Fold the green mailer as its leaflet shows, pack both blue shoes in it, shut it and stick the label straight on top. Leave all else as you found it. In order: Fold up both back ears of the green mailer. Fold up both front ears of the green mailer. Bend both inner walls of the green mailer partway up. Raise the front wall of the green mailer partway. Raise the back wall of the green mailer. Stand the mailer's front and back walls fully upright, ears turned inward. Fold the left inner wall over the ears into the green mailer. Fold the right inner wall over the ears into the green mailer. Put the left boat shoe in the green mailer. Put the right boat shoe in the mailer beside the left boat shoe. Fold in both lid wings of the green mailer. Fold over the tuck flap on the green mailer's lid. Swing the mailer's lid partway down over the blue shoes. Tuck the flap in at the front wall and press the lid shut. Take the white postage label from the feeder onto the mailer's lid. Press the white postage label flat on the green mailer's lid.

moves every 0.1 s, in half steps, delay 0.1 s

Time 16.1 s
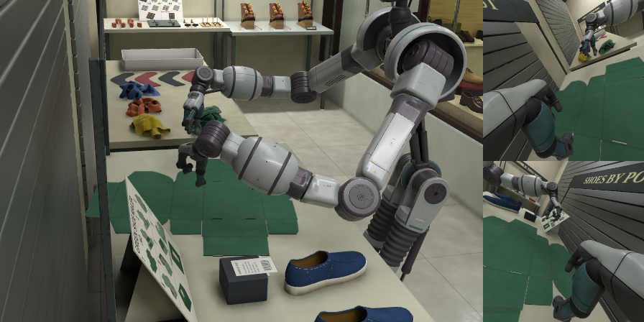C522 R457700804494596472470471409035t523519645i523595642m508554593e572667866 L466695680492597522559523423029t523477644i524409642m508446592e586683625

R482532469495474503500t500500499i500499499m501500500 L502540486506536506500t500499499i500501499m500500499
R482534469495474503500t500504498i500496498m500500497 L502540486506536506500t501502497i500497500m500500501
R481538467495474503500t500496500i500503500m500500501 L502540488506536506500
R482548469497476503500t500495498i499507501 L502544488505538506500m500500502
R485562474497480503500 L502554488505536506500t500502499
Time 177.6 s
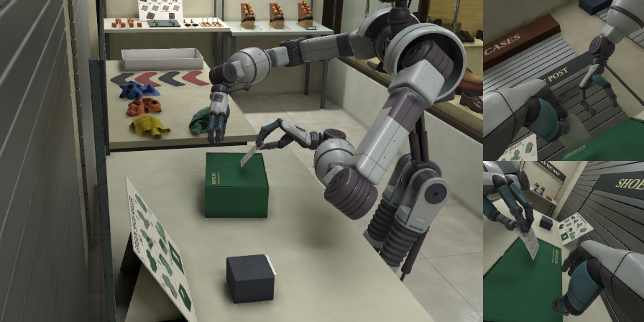C522 R484688762497599485478485404062t521517654i530599654m506599654e563631880 L521684735414550495550586502000t522453652i530437654m506435653e581677621

L444514520e476494516
L472506508502502501500
hold
L501500496
hold
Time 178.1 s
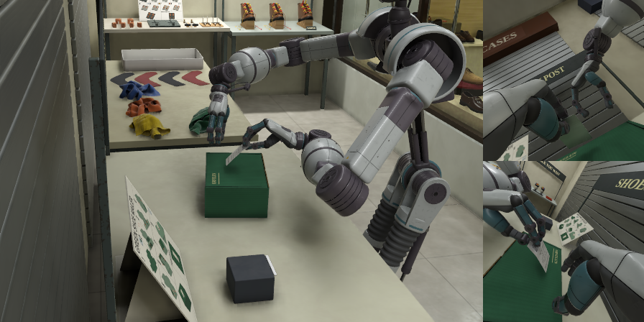C522 R484688762497599485478485404062t521517654i530599654m506599654e563631880 L511686739414550496550587502000t522453652i530437654m506435653e576677627

hold
R498504485 L483516501
R500508466 L468530503500502500500
R501514448 L468542501
R502514438 L479542500e499504502
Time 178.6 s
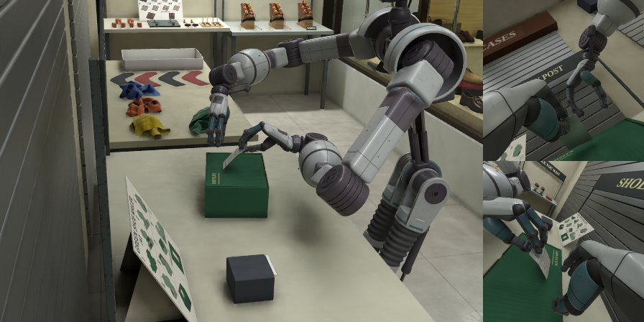C522 R484689757497599485478484404062t521517654i530599654m506599654e561632878 L507690740413550497550587501000t522453652i530437654m506435653e576677627

R503514436 L496542501e503506503
R502512440 L504538501e508508502
R501510450 L510536501e510510503
R503512461 L510532501
R503518463 L506518500
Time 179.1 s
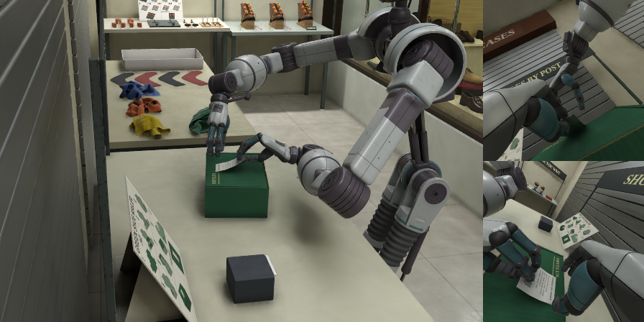C522 R485693742497599485478485404062t521517654i530599654m506599654e554635869 L507700740413550497550587502000t522453652i530437654m506435653e578679628

R503526457
R503538449e481518467
R502540451e481518467
R502536465e489516476
R503530484
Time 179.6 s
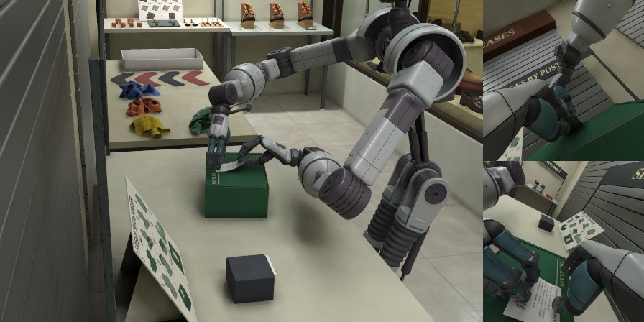C522 R485701731497599485478485404062t521517654i530599654m506599654e549639862 L507702739413550497550587502000t522453652i530437654m506435653e578680628

R501524498 L499500502
R502524501
Lt501492498
hold
R500522500
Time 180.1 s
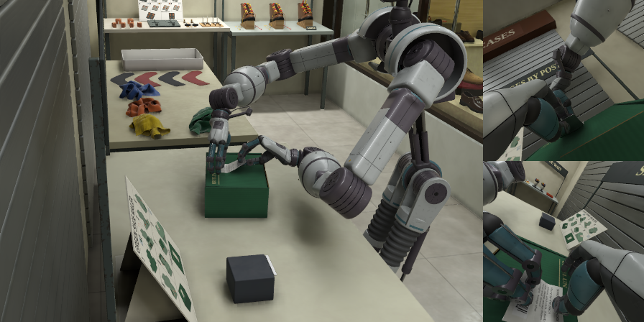C522 R486703730497599486478486403061t521517653i530599654m506599654e548641859 L507702740413550497550587502000t521453653i530437654m507436652e579680628

R500522500496500501500
Lt501495498i500504499
Rt500499500 Lt500498500i500501500m500501500
R500520500 L498496501t500501500i500499500m500499500
hold
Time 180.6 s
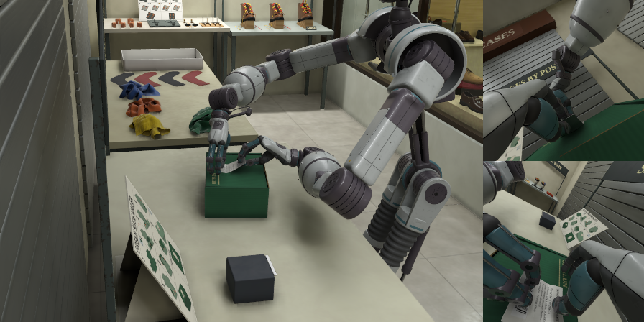C522 R486704730497599487478487403061t521517653i530599654m506599654e547640859 L507702740413550497550587502000t521454653i530436655m507436653e579680628

Lt500501500i500499500m500498500
R502518501 Li500498500
Lt501503500i500497500m500497500
Lt501507500i500491500m500493501
Rt500499501 Lt501509499i500490500m500492501
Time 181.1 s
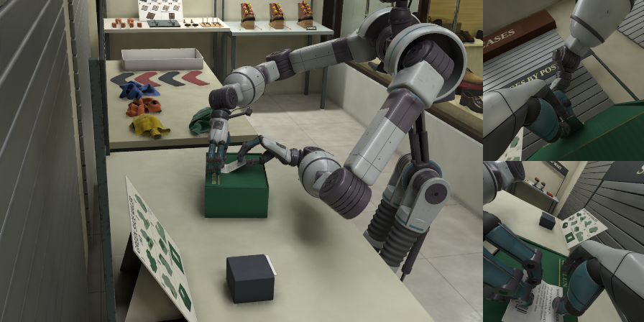C522 R486704730497599487478487403062t521517653i530599654m506599654e548641859 L507701740413550497550587501003t521457653i530434655m506433653e578680628

L498500499t501507499m500493501
Lt500505500m499496501
Lt500502500
Li500499500
Rt500498501 Lt500499500
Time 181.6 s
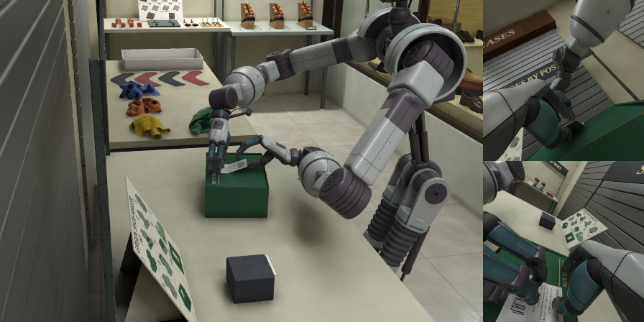C522 R486704730497599487478486403061t521517653i530599654m506599654e548641859 L507701740413550497550587501022t521466653i530424655m506424654e578680628

L498498499t500498500
R500518500 Lt500497500
Rt500498500 Lt500497500
L510500501t500497500
L523500501
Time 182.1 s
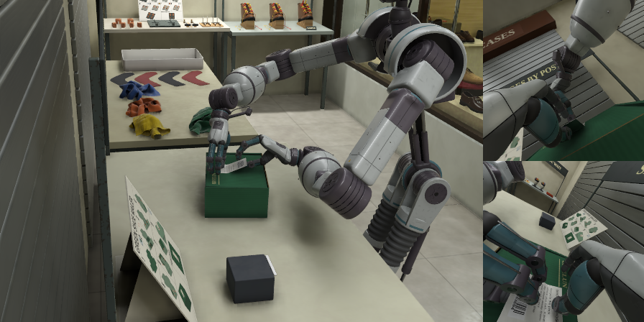C522 R485703730497599487478486403062t522517654i530599654m506599654e548641859 L507701740413550497550587501020t522464653i530424655m506424654e578680628

L533500502t500497500
Rt496499500 L537498501e509508499
Rt493500500 L539496501t500496499e508506500
Rt493499500 L537498503e510508501
L535498502e512510502
